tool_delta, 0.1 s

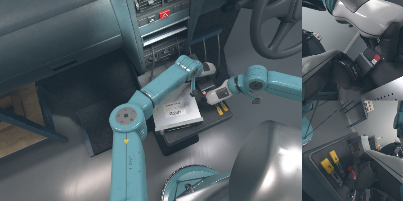R 178 795 328, -21 91 35, -89 -3 -45, 5, tips 17 31 106, 18 60 108, 6 44 66. L 161 787 421, -9 98 19, -92 0 -40, 60, tips 15 -9 125, 21 -84 126, 4 -84 125. Base. Camera 804, -7 93 37, 100 7 0

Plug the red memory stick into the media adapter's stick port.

R497500501500500500498t499501499i500497499m500500500 L500500500500500500485t503466494i499522497m500513498 B500500500
